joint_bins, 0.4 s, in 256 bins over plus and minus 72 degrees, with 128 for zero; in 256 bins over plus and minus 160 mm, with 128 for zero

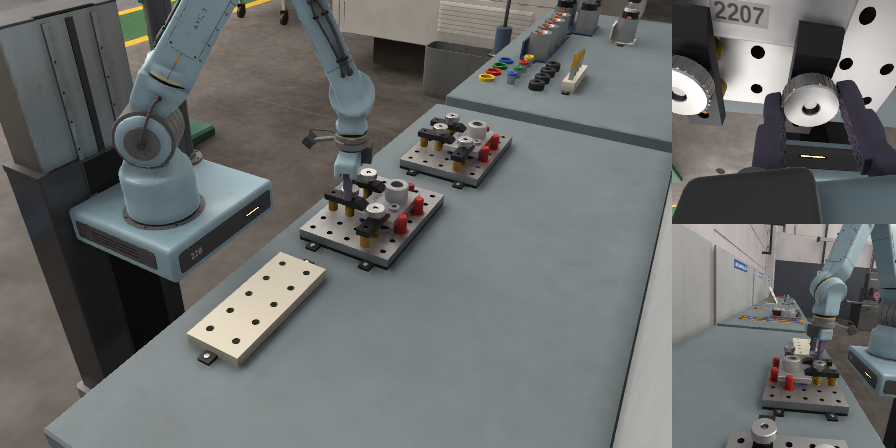R joints -33 27 1 128 -8 28 7, 385 214 88, 1 0 -100, 34 -94 0, 35. Torso joints 503. Base. Camera 871 -672 667, -42 72 -56, 86 51 0

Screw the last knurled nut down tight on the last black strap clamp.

111 131 103 125 154 132 186 2 129 128 128 128
